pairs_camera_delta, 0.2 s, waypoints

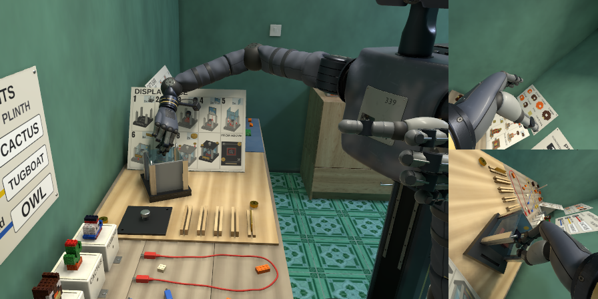R -202 3 1184, -38 92 14, 36 28 -89, 0, tips 16 38 124, 24 51 126, 8 52 125, -10 43 56, -22 42 50. L 152 -14 360, -98 -11 -18, -16 -19 97, 96, tips 15 12 123, 21 -106 124, 4 -106 125, -13 -107 122, -28 -104 102. Base. Camera 608, 3 -92 -40

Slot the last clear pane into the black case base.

R: position x=+0 y=+2 z=+1 rotation rx=+0.0 ry=+0.1 rz=+0.1 thumb thumb_x=+3 thumb_y=+21 thumb_z=-9 index index_x=-3 index_y=-10 index_z=-4 middle middle_x=-2 middle_y=-10 middle_z=-5 ring ring_x=+0 ring_y=+0 ring_z=+0 little little_x=+0 little_y=+0 little_z=+0 | L: position x=+0 y=+0 z=+0 | base forward=+0 left=+0 turn_left=+0.0
